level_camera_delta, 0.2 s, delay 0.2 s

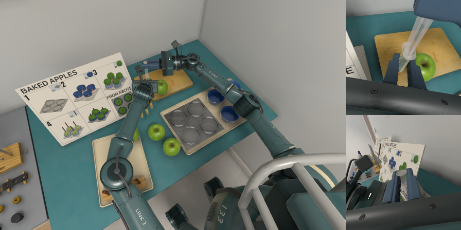R -111 528 567, -100 1 -8, -8 2 100, 12. L -111 636 564, -3 57 82, 100 1 3, 16. Base. Camera 774, 2 86 51, 100 -2 0

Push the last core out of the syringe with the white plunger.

R500500500500500500515 L500500500500500500485 B500500500
